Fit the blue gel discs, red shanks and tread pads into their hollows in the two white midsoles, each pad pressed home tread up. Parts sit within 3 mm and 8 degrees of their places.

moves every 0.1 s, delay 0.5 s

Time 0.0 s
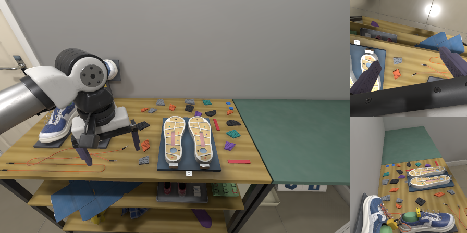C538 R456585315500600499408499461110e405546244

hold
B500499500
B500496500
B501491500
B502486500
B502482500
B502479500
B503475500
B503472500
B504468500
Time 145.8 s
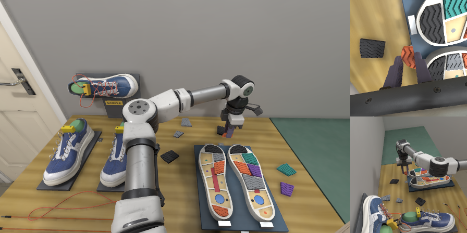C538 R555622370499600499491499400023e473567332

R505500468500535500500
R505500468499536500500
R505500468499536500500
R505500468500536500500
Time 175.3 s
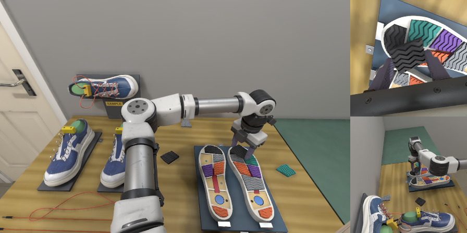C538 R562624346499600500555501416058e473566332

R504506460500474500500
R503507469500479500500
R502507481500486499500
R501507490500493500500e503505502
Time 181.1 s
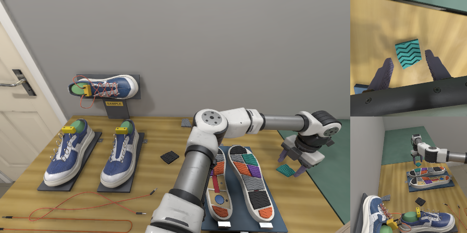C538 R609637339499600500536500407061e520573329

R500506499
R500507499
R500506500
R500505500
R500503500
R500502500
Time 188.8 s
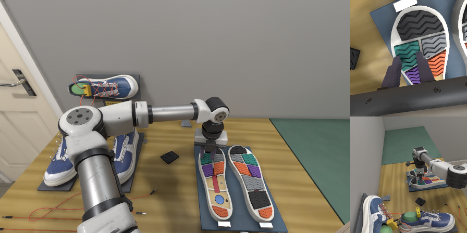C538 R529629347500600500599500484029e443564320

R500513500
R500517500
R500519500
hold
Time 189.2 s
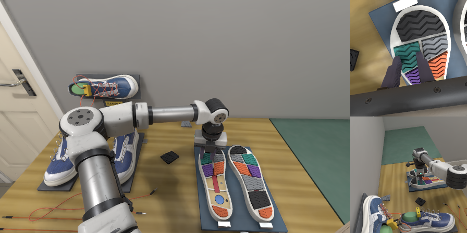C538 R529631347500600500599500484029e443565320

hold
R499514500
R499507501499501500500
R498498506499507500500
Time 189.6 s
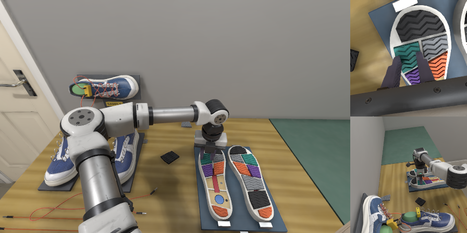C538 R529631348500600500599500484029e443565321

R497490513500515500500
R495488521500525500500
R494491525500532500531
R494496528499534500500
R494498528499535500500
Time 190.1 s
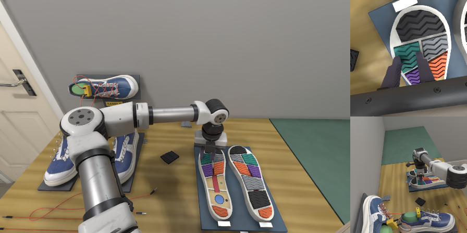C538 R528631347499600499599500483029e443565321

R493498528500535501500
R493499528500535501500
R493499528500535501500
R493500528500535501500
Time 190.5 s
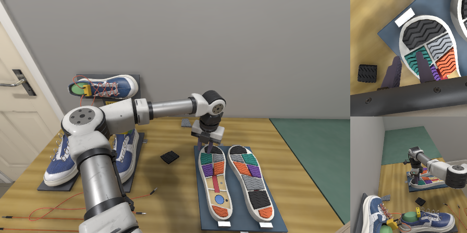C538 R526627355499600499587500451029e444565321

R493500528500535501500
R493500528500535501500
R493500528500535501500
R493501528501535501500
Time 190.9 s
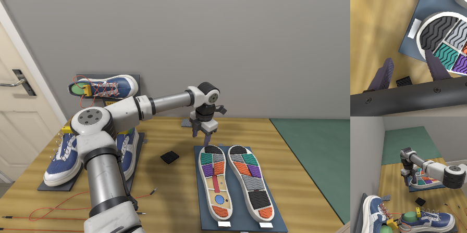C538 R524626368498600498551499414060e447567323

R493501528501535501500
R493501528501535501500
R493502528501535501500
R493503528501535501500
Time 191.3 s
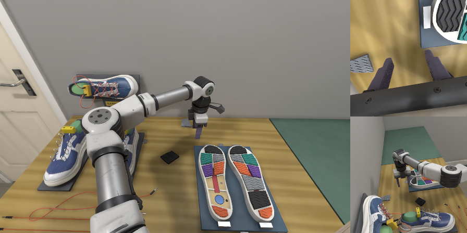C538 R521626380496600498501498400060e452568326

R493504528501535500500
R493506527501535500500
R493508527502535500500
R494510526502533500500
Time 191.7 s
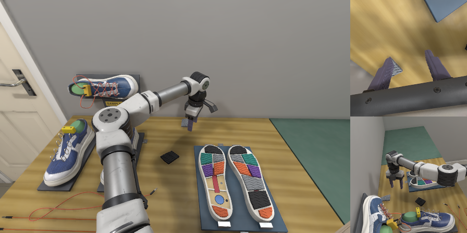C538 R518627392495600501450498413060e457570328

R495513523502528501500
R496516518501522501500
R497515510501514500500
R498511505501506500500
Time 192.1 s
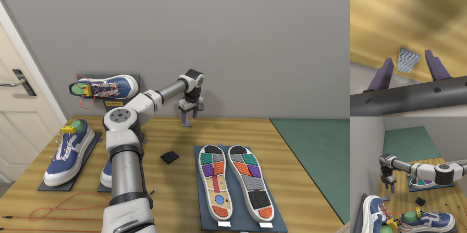C538 R515629404497600504413499450060e462572330

R499506501
hold
hold
hold
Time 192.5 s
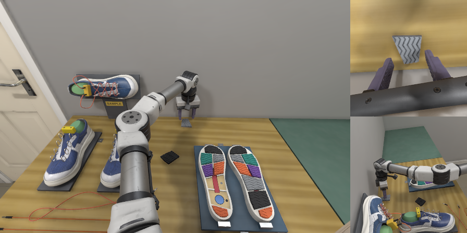C538 R513634414499600506400500490060e468576332

R500503500
R500506500
R500507500
R500506500
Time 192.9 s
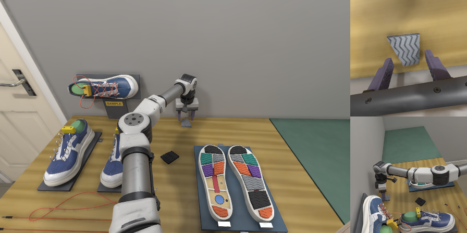C538 R512638415500600507400500495060e469577332

R500504500
R500503500
hold
R500500500500500500483
hold
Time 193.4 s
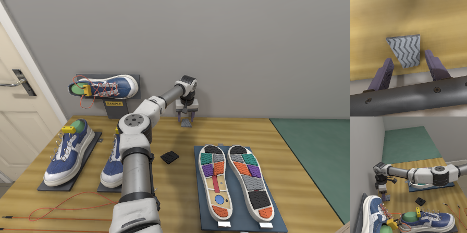C538 R512640415500600507400500495060e469578332

hold
hold
hold
hold
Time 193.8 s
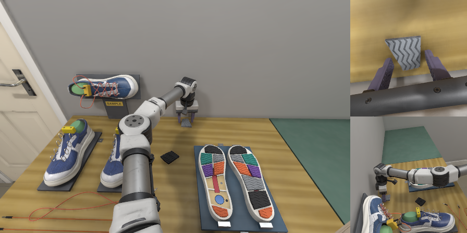C538 R512641415500600507400500495060e469579332

hold
hold
hold
hold
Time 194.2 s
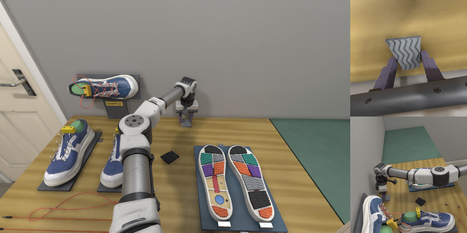C538 R512641415500600507400500495046e469579332

R500494499
R501487497500498500500
R503478488500494500500
R505473477500489500500
R507474465500483500500
R510480456500479500500
R511486450500477500500e472492488
R511490448499475499500e476494489
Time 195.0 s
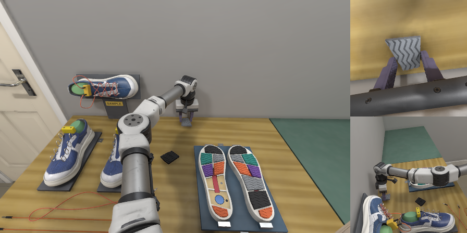C538 R513638415499600507400500494046e468578332

R511494447499474499500
R512496447499474500500
R512498447499475500500
R511499446499475500500
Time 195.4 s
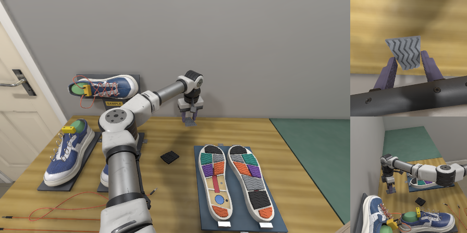C538 R515627401497600508404499471046e457571328

R511500446499474500500
R512501447499474499500
R512502447499475499500
R512502447499475500500
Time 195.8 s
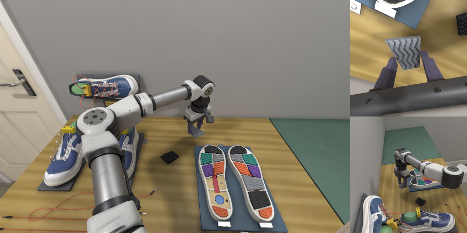C538 R520624378494600507422500438046e448567324

R512503447499475500500
R511504449499476500500
R509506457499479500500e504501503
R508507467499483500500e506502504
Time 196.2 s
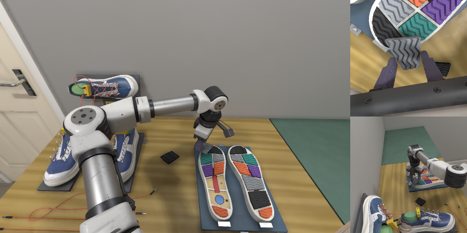C538 R524624355492600505451500413046e444564321

R505508479499490499500
R503507488500495499500
hold
hold
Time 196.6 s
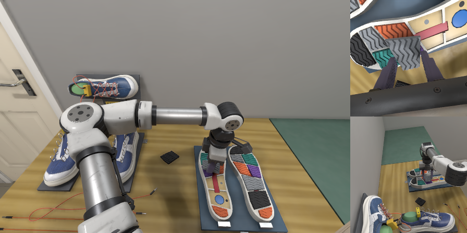C538 R529625332491600502486500401046e445561321

R500500500
hold
hold
R500502500
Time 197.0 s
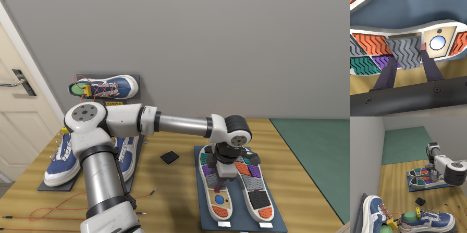C538 R531628322491600500503500400046e446562322

R500505500499499500500
R500505500
R500503500
R500502500
R500502500
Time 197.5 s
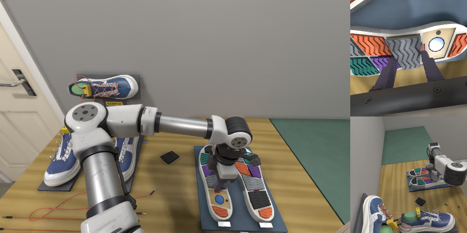C538 R531628322491600500503500400046e446562322

R500502500
hold
R500501500
hold
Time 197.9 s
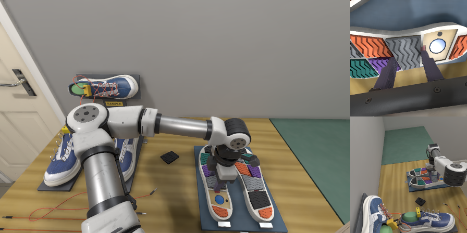C538 R531630322491600499504499400046e446563322

hold
R500501500500500500510
R500500500500500500506
hold
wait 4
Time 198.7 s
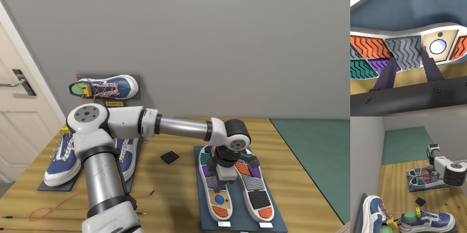C538 R531631322491600499504500400046e446563322

hold
R500497501
R500494501500500500496
R499495500500500498500
R499498500500500495476
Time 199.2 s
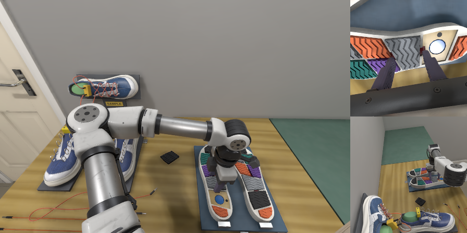C538 R531631322491600499504499400052e446563322

R500500500500500494500
R500502500501500495500
R500503500
R500504500500500499500
R500505500
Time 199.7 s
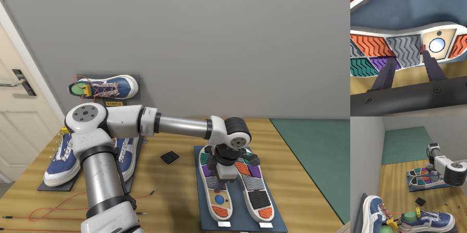C538 R531629322492600499504500400048e445563321

R500506500
R500508500
R500511500
R500514500
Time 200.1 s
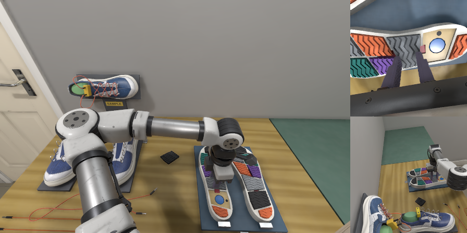C538 R531630322499600500504500400028e441565319

R500516500
R500516500
R500516500
hold
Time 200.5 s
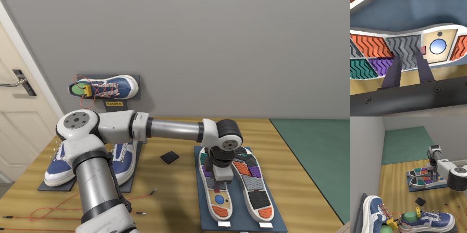C538 R531631322500600500504500400028e441566320

hold
R500511500
R499505501499501500500
R493496506500505500500
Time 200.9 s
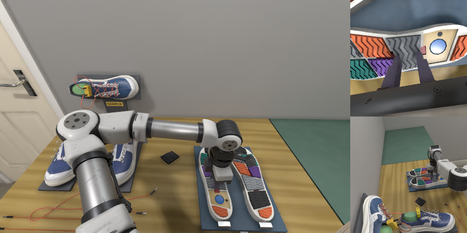C538 R531631322500600500504500400028e441567320

R484488514500509500500
R473487523500514500500
R465492530500519500540
R462497533500522500540
R461499534500522500540
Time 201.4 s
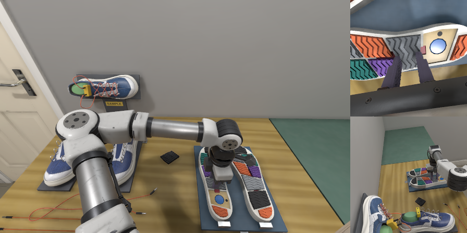C538 R530631322499600499503499400028e441566319

R461501534500522500540
R461503533500522500540
R463508531501521500529
R466512529501519500500
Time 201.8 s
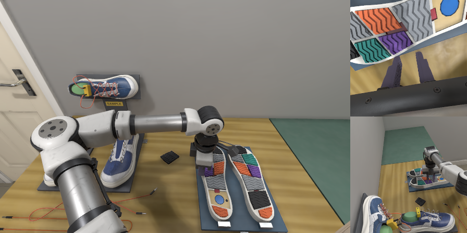C538 R518626333500600499479499402028e432566313

R473517523500515501500
R482520515500510501500
R491517508501505500500e499512499
R497511503501502500500e500510500
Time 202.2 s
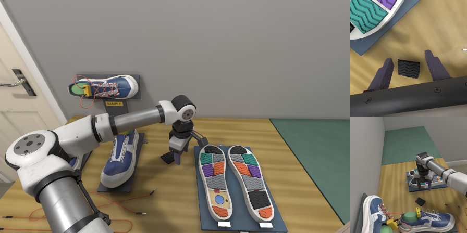C538 R501627347500600498449499414067e423570305

R499505501
hold
hold
hold
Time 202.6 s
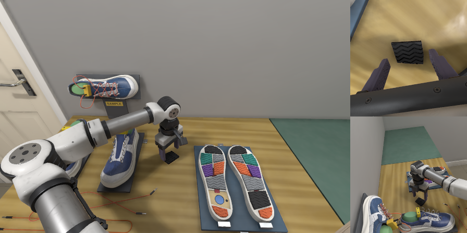C538 R491635356500600498433499426074e420574302

R501504499
R501507499
R500508500
R500508500
R500506500
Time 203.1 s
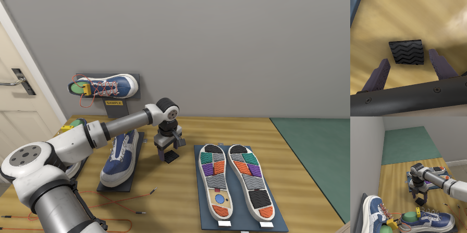C538 R491636357500600499432499426074e419576302

R500503500
R500501500
R500501500500500500476
hold
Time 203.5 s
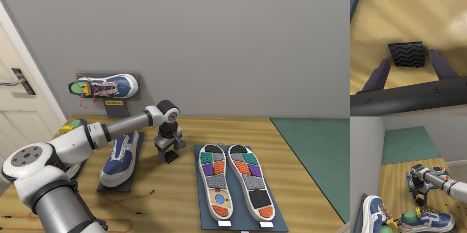C538 R491638356500600499432499426074e419577302

hold
hold
hold
hold
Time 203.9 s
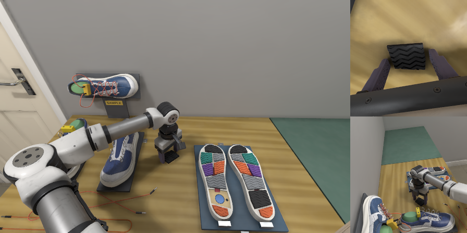C538 R491639356500600499432499426074e419578302

hold
hold
hold
hold
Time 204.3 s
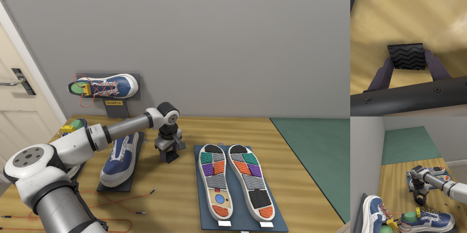C538 R491640356500600499432499426059e419578302

R501493499
R502486498500497500500
R507477492500489500500
R513471486500481500500
R518473480500472500500
R521480476499466500500
R523487474499464500500
R523492474500464500500
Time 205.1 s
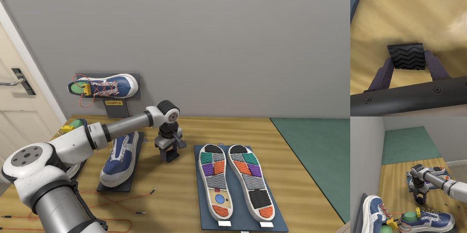C538 R491637356500600499434499425058e419576302

R523495473500464500500
R523497473499463500500
R523498474500463500500
R523499474500463500500
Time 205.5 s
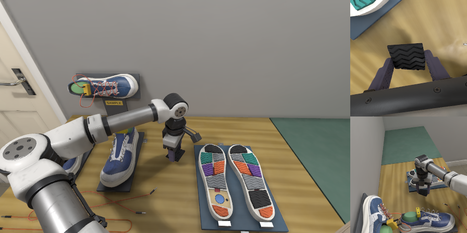C538 R498626348500600499467499405058e421569302

R523500474500463499500e513490509
R523501474500463499500
R523501474500464500500
R523502474500464500500
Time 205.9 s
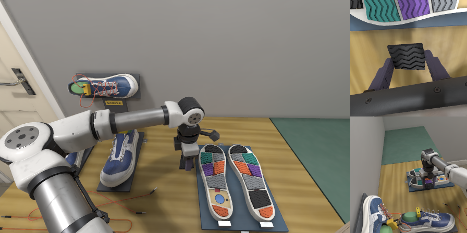C538 R508623336499600499521500402058e424563305

R523503475500464500500
R522504475500465500500e522489513
R519505478500469499500e518505515
R515507483500475499500e515511514
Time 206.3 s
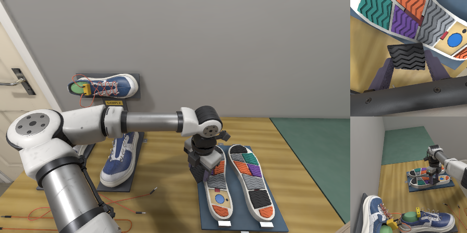C538 R518623325499600500570500428058e430557309

R510508489499484500500e511507510
R506507493499491500500e508501505
R502504497500496500500e503501502
hold
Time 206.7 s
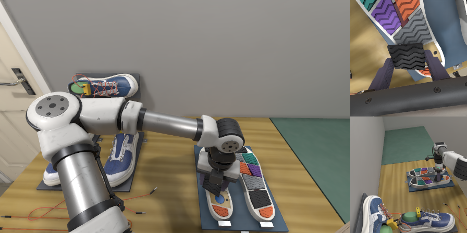C538 R528624314499600500597502474058e440550314

hold
hold
R500502500500499500500
R500504500
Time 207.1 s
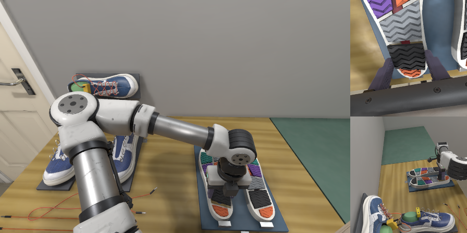C538 R533627308499600500600501500059e445553318

R501504500
R501503500
R500503500
R499504500
